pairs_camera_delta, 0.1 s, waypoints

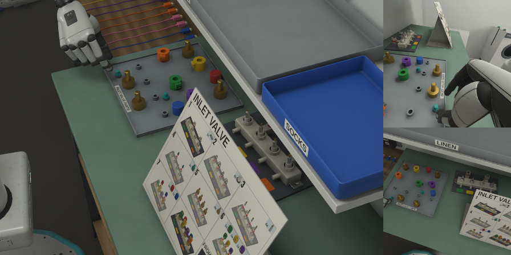R -247 -199 1794, 46 65 61, 10 64 -76, 22, tips 21 36 177, 22 97 178, 9 62 105, -14 57 94, -30 55 84. Base. Camera 1130, -3 -74 -68

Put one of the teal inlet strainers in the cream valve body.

position x=+0 y=+0 z=+2 rotation rx=+0.3 ry=-0.5 rz=+0.0 grip=-1 thumb thumb_x=+0 thumb_y=+0 thumb_z=+0 index index_x=+0 index_y=-1 index_z=+0 middle middle_x=+0 middle_y=+0 middle_z=+0 ring ring_x=+0 ring_y=+0 ring_z=+0 little little_x=+1 little_y=+0 little_z=+0 | base forward=+0 left=+0 turn_left=+0.0
